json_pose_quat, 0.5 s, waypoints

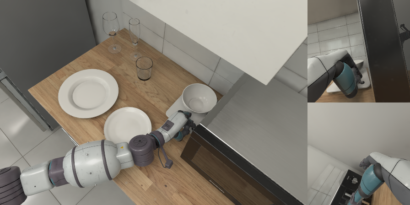R 599 -423 239, 93 38 3, 38 -92 -6, 119, tips 21 -14 152, 30 130 154, 6 130 155. L 938 22 49, 66 -31 -68, -75 -25 -61, 0, tips 29 -54 100, 26 -60 154, 9 -54 93. Camera 532 -90 835, 41 33 -85, 67 -74 4
{"right": {"position": [0.599, -0.423, 0.239], "rotation": [0.159, -0.689, -0.112, -0.698], "gripper": 0.119, "thumb": [0.021, -0.014, 0.152], "index": [0.030, 0.130, 0.154], "middle": [0.006, 0.130, 0.155]}, "left": {"position": [0.938, 0.022, 0.049], "rotation": [0.109, -0.693, 0.601, -0.382], "gripper": 0.000, "thumb": [0.029, -0.054, 0.100], "index": [0.026, -0.060, 0.154], "middle": [0.009, -0.054, 0.093]}}

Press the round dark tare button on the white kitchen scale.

{"right": {"position": [0.598, -0.423, 0.240]}, "left": {"position": [0.889, 0.072, 0.140], "rotation": [0.111, -0.691, 0.601, -0.387], "thumb": [0.030, -0.055, 0.100], "middle": [0.008, -0.054, 0.093]}}
